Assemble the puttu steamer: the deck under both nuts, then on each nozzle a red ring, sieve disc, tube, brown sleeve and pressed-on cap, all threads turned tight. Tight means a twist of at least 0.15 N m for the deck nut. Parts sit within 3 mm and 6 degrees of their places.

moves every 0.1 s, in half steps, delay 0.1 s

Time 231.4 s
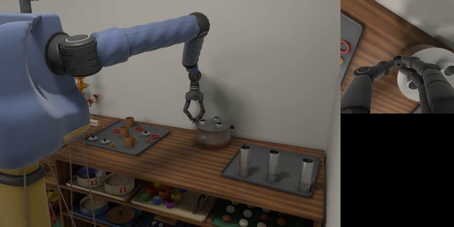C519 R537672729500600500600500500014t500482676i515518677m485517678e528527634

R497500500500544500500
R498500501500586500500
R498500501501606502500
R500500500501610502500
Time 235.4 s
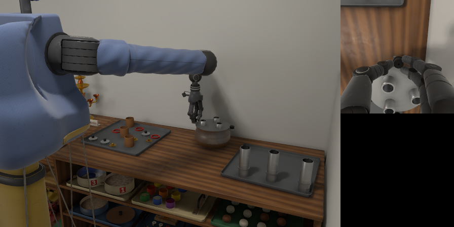C519 R538672728500600500536500593019t500479677i515522678m485520678e537565622

R497492500500400500500e497474512
R499494498499400498500i500501500
R500494500499400498500t500499500
R500496500499400498500t500499500i500499500
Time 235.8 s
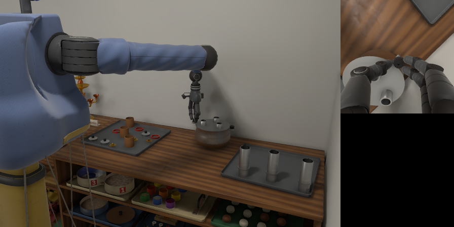C519 R538672728500600500463500593027t500475677i515525678m485524678e537559623

R500496500500400500500
R498496501500400500500e493476510
R498496501499400498500
R497496502500400497500
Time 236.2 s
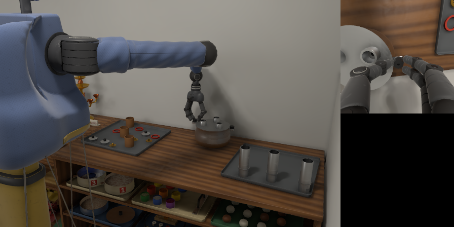C519 R538672729500600500410500543027t500475677i515524678m485524678e537553625

R496496501500400500500
R497496500500400500500
R498496501499398498500e490474517
R497496502500396497500
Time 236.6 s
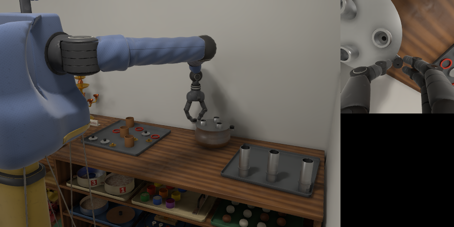C519 R538672729500600500404500471027t500475677i515524678m485524678e536548626

R496494501499394498500
R496492501499394498500
R494498499500394500500e487472519
R494496499500396500500
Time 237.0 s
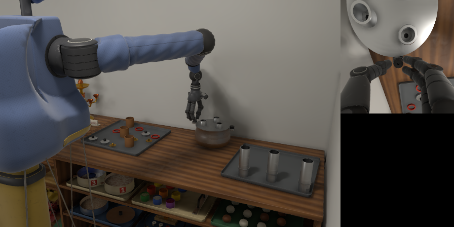C519 R538672729500600500453500412027t500475677i515524678m485524678e534541629

R496494501502396499500
R493500498500394497500
R497494500500394497500
R494496499499396498500e478466524
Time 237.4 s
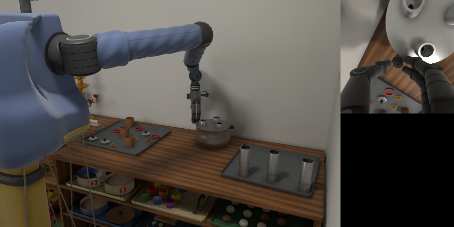C519 R538672730501600501529500404027t500475677i515524678m485524678e531533631

R493496498499396498500
R495496496499394498500
R498496497500396500500
R496496498500412500500
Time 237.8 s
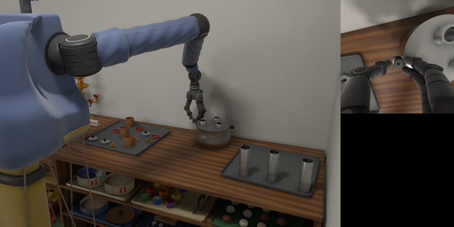C519 R537672729500600500592500461027t500475677i515524678m485524678e527525635

R498496497500452500500
R499496498500486500500
hold
R497496500
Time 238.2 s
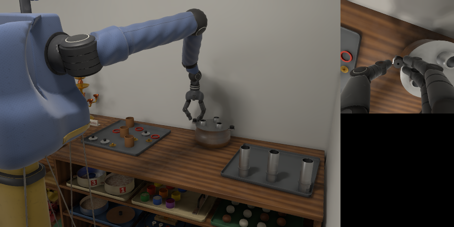C519 R537672729500600500598500482027t500475677i515524678m485524678e526522636

hold
hold
R496502498t500503500i500498500m500498500
R496506498t500505500i500495500m500495500e500526507
Rt500505500e502524503
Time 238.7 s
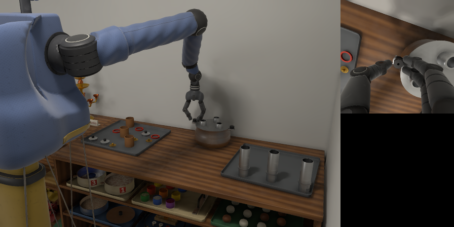C519 R537673729500600500598500481023t500477677i515522678m485523678e526524636

Rt500505500i500495500m500495500
Rt500505500i500495500m500495500
R497498500500508500500t500500499i500499500m500499500
R497498500500544500500t500505498i500496499m500496499
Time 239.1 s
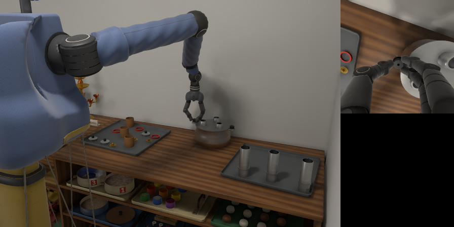C519 R537673729500600500597500475017t500480677i515519679m485520679e527525635

R497498500500580500500t500510496i500492497m500492497
R497498500500600500500t500515494i500489495m500488495
R499498498500604500500
R499496498501604502500i500489496m500488496
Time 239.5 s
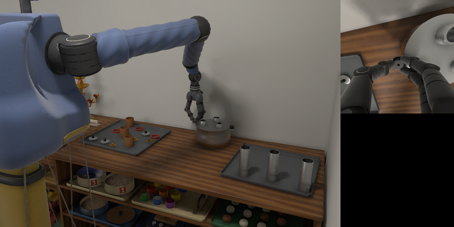C519 R537673729500600500564500423014t500482676i515517677m485518678e530532632

R499496498501604502500t500514495i500490497
R499496498500606500500
R498496497500604500500e505542496
R498496497500604500500
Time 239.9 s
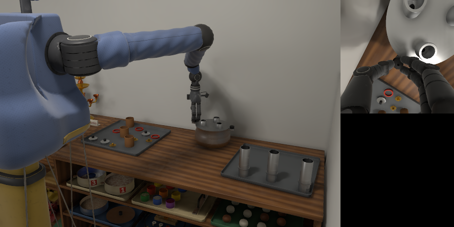C519 R538673729500600500492500400014t500481676i515517678m485518678e534540629

R498496497501604502500
R498498497501606502500e502536496
R498498497500606500500
R496496498500604500500
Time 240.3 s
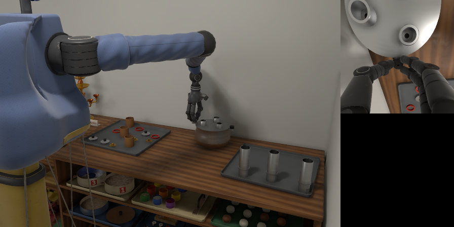C519 R538673729500600500424501435013t500481676i515517678m485518678e535547627

R495496496501604502500
R496498495501604502500
R498498497500600500500
R495498496500598500500e496528501
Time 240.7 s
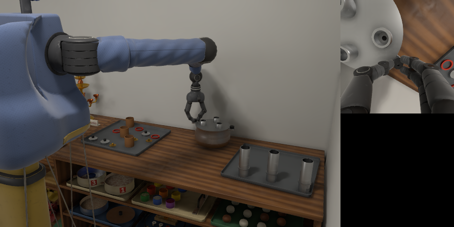C519 R538673729500600500400500505013t500481676i515516678m485518678e537554625

R495496496501600502500
R496498498501600502500
R496498498501600502500
R495496496500600500500e495526506
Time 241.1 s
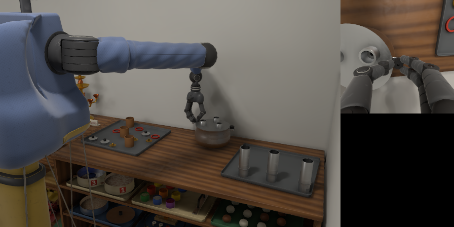C519 R538673728500600501437500577013t500482676i515517678m485518678e537560623

R494498499500600500500
R494498499500600500500
R494496499501600502500
R494498499501600502500e494524505
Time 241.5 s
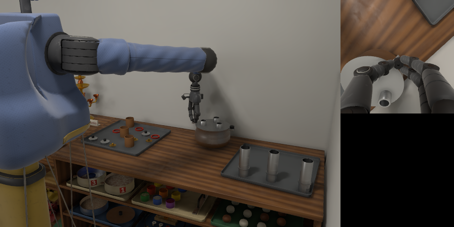C519 R538673728500600500496500600013t500482676i515517678m485518678e537565622

R494498499501600502500
R494496499500600500500
R497496500500600500500
R497498500500584500500e493514508
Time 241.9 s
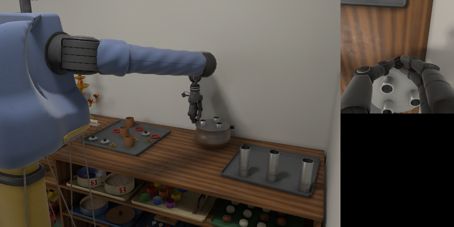C519 R537673728500600500564500576013t500482676i515517678m485518678e536569622

R497498500500546500500
hold
hold
R498496497t500512495i500492497m500490496
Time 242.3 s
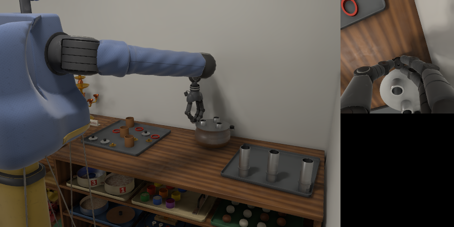C519 R537673729500600500579500562013t500482676i515517678m485518678e536569622

R498494497500494500500t500505498i500497499m500496498e498492504
R500494497500460500500t500499500i500501500m500501500e499482506
R500492497500422500500t500498500i500502500m500502500
R500490497500402497500t500497500i500503500m500503500
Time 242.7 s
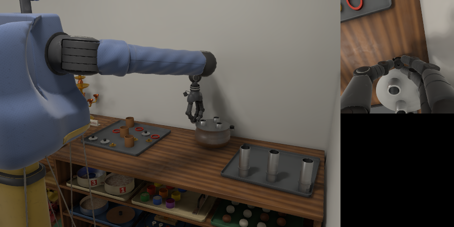C519 R537673728500600500558500581017t500479677i515519678m485519678e537566622

R499492498500398497500t500497500i500503500m500504500
R499494498499400498500t500496500i500504500m500504500
R497492500500400500500i500504499e496476515
R498492501500400500500i500502500
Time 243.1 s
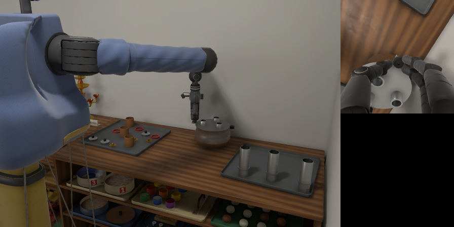C519 R538672728500600500487500599025t500476677i515523678m485523678e537561623

R500494500499400498500i500501500
R499496498499400498500
R497496500500400500500e494480509
R498496501500402500500
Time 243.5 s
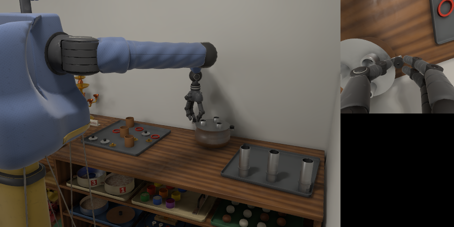C519 R538672728500600500424500564027t500475677i515524678m485524678e537556624

R498496501499402498500
R498498501499400498500
R498496501500400500500e491474514
R496494501502400499500
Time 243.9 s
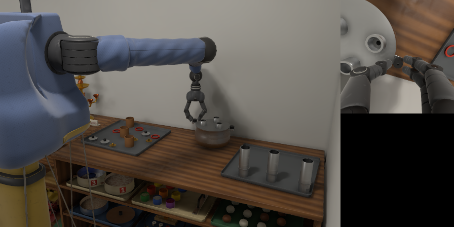C519 R538672729500600500400500497027t500475677i515524678m485524678e536550626

R496494501500398497500
R496494501499396498500
R496496501499396498500
R496498501499396498500e487474519
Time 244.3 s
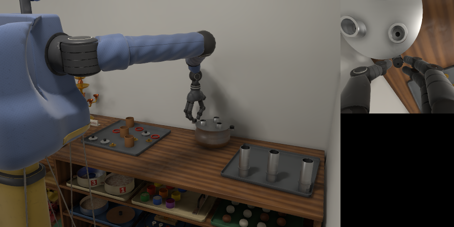C519 R538672729500600500430500428027t500475677i515524678m485524678e535544628

R496496501500396500500
R494496499500394500500
R494496499502394499500e484470519
R494496499500396497500
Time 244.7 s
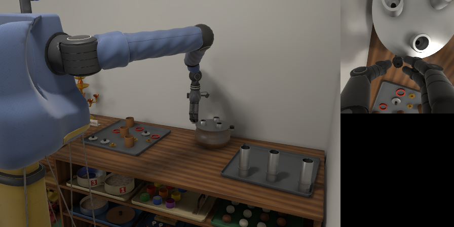C519 R537672729500600500510500401027t500475677i515524678m485524678e532536630

R496494498500396497500
R495496496499396498500
R496494498499396498500
R496496498500396500500
